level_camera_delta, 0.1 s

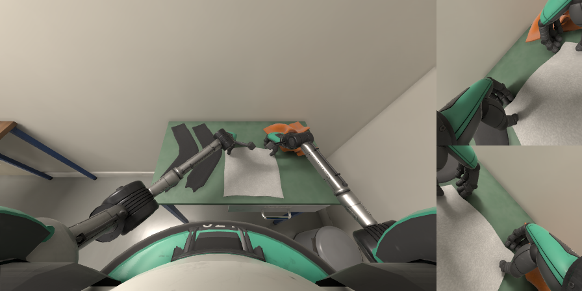R 255 604 416, 1 100 -2, -24 2 97, 32, tips 15 19 124, 21 66 125, 4 67 125, -12 67 122, -28 69 109. L 62 603 418, -1 100 -1, -27 -1 -96, 29, tips 14 -22 125, 21 -67 125, 4 -65 126, -12 -67 122, -28 -69 109. Base. Head 0 53. Camera 1420, 0 81 59, 100 0 0

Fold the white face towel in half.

R500503500500500500491t500505500i500495500m500495500r500495500l500495500 L500503501500500500490t501495500i500505500m500506500r500505500l500505500 B500500500 E500500
